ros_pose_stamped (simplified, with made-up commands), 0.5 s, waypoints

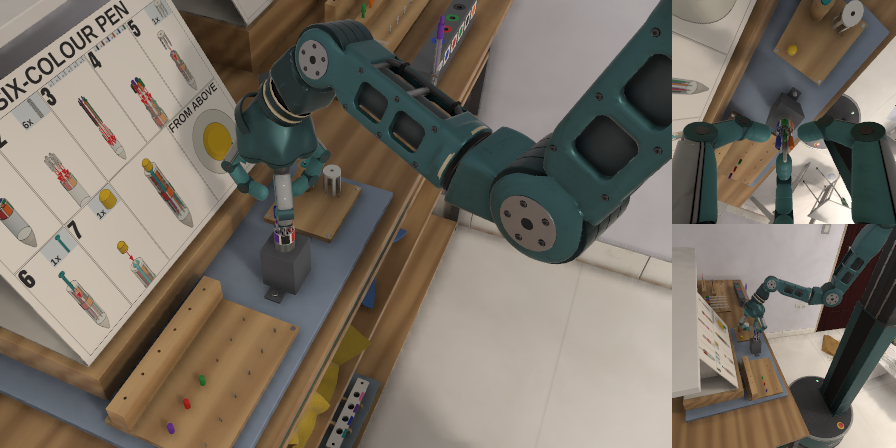R 494 -97 144, 1 2 -100, -99 -13 -1, 34, tips 0 -25 136, 22 13 137, -22 13 136. Base. Camera 146 419 760, 32 -61 -73, -89 -46 0
pose: {position: {x: 0.4935, y: -0.0974, z: 0.1442}, orientation: {x: -0.752, y: 0.659, z: 0.003, w: 0.008}}
gripper: {position: 0.0341}
thumb: {thumb_x: 0.0000, thumb_y: -0.0252, thumb_z: 0.1364}
index: {index_x: 0.0222, index_y: 0.0128, index_z: 0.1367}
middle: {middle_x: -0.0218, middle_y: 0.0126, middle_z: 0.1355}
base: {forward: 0.0000, left: 0.0000, turn_left: 0.000}

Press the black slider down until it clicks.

pose: {position: {x: 0.5055, y: -0.0819, z: 0.1584}, orientation: {x: -0.781, y: 0.625, z: 0.000, w: 0.000}}
gripper: {position: 0.0295}
thumb: {thumb_x: 0.0000, thumb_y: -0.0187, thumb_z: 0.1359}
index: {index_x: 0.0159, index_y: 0.0092, index_z: 0.1357}
middle: {middle_x: -0.0316, middle_y: 0.0183, middle_z: 0.1427}
